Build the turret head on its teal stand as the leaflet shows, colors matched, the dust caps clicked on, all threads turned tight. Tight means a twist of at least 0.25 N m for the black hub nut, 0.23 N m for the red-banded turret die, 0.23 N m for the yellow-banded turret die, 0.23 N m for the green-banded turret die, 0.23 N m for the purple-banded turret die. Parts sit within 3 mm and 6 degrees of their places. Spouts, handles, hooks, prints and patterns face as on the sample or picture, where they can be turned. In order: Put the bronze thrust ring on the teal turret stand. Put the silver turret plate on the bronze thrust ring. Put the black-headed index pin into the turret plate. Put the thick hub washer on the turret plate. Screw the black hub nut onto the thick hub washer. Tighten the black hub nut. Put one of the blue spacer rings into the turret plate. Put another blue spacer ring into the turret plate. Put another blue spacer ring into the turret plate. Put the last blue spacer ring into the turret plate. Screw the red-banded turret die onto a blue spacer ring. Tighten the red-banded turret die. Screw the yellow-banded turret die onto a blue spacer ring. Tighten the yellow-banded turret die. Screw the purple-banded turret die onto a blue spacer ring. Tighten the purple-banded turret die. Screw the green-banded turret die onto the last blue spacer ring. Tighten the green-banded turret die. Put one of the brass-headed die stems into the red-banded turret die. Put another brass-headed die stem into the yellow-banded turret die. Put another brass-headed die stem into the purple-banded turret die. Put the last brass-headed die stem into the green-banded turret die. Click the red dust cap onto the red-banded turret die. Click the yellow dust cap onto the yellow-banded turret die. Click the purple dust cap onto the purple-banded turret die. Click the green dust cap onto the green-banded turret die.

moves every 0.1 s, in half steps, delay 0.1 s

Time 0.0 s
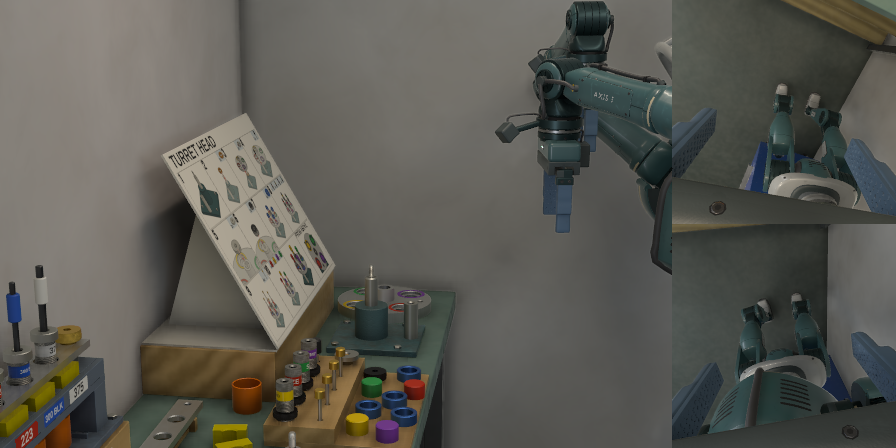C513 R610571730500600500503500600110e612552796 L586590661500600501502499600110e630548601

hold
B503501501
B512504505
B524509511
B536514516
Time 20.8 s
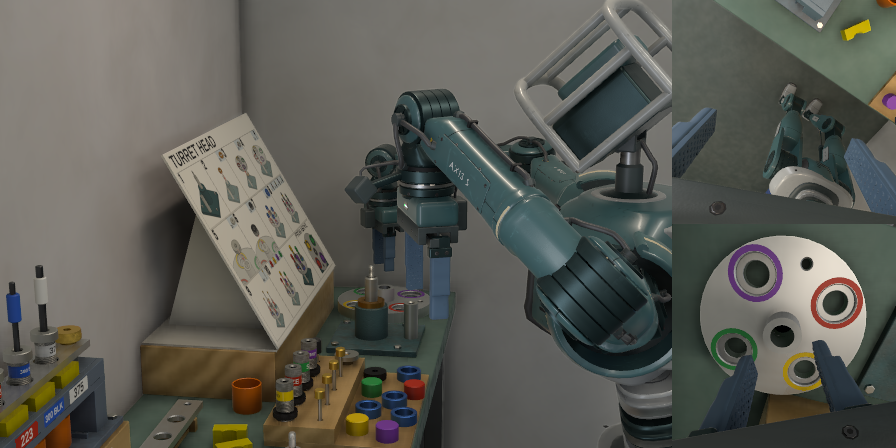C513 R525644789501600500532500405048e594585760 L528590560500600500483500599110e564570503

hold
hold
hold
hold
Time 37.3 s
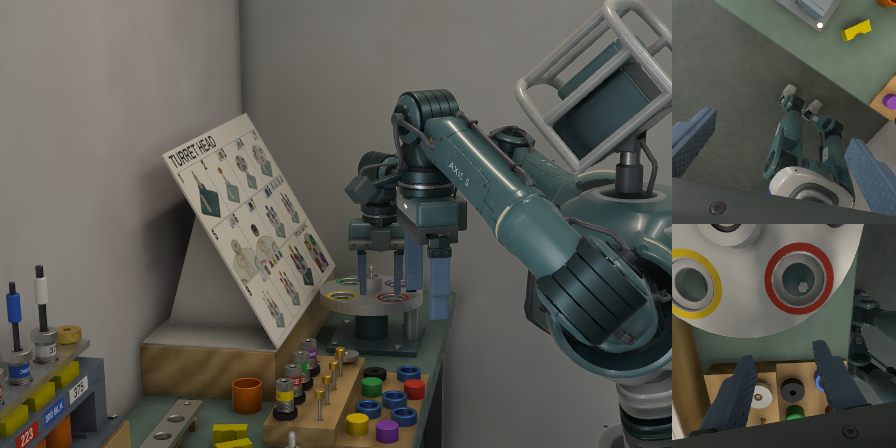C513 R519634710500600500600500500048e579578754 L528590560500600500483500599110e564570503

R447520417
R455528429
R465538446e447502459
R481542470
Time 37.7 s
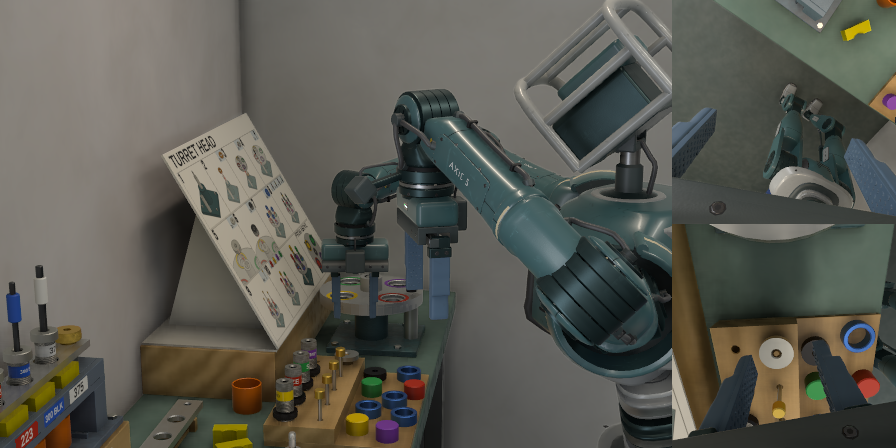C513 R508639693500600500600500500048e563578743 L528590560500600500483500599110e564569503

R490536487
R499522498
hold
hold
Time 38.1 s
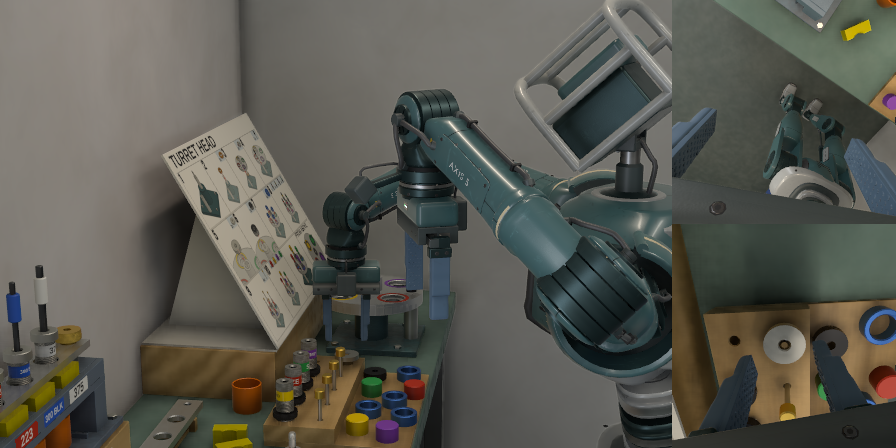C513 R505646689500600500600500500048e558579740 L528590560500600500483500599110e564569503

R500500500
R500504500
R500516500
R500530500
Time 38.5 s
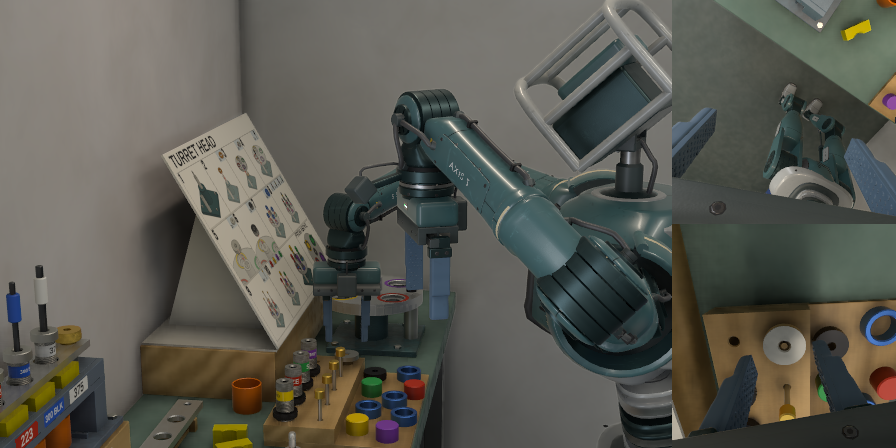C513 R506647689500600500600500500048e558579740 L528590560500600500483500599110e564569503

R500536500
R500534500
R500520500
hold
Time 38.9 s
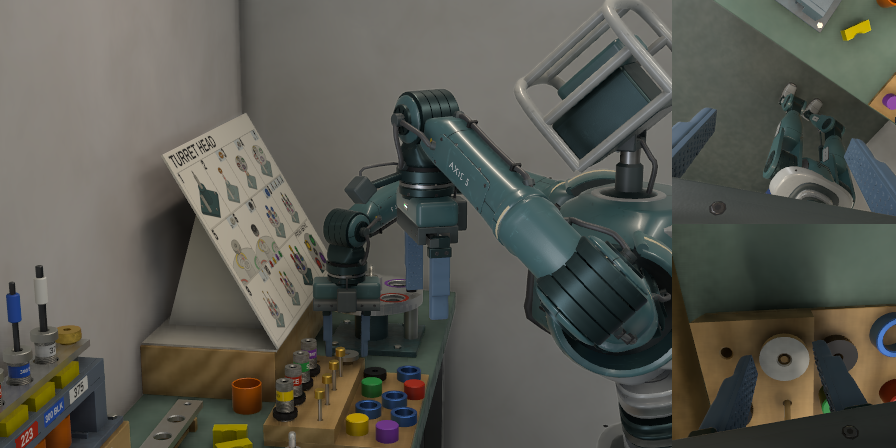C513 R506654688500600500600500500048e557582740 L528590560500600500483500599110e564569503

hold
R500498500500500500482
hold
hold
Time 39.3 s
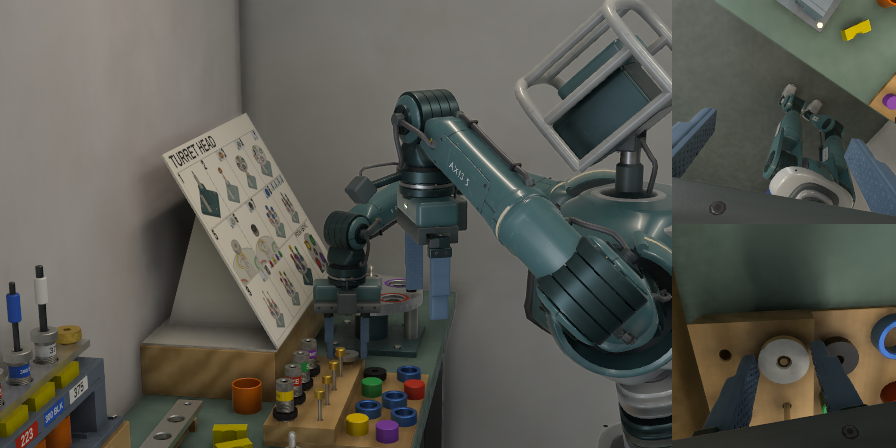C513 R506654689500600500600500500041e557583740 L528590560500600500483500599110e564569503

R500500500
R500498500
R501482502
R502462508
R507444528
